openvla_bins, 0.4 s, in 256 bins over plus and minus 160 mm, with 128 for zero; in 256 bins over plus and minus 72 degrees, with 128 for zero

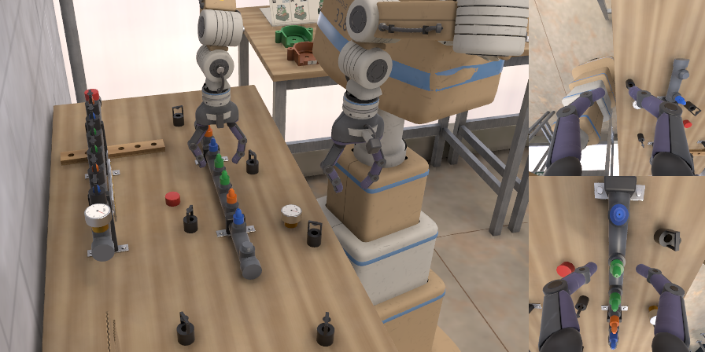R -102 -37 1427, 0 83 56, 97 -13 20, 58, tips 0 -38 146, 0 37 147. L 160 13 1162, -1 83 56, -97 13 -22, 35, tips 0 26 146, 0 -26 147. Base. Camera 840, 1 -83 -56

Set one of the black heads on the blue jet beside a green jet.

135 102 117 128 125 126 120 128 128 128 128 128 128 128 128 128 128 128 128 71 128 128 128 128 128 128 128 128 128
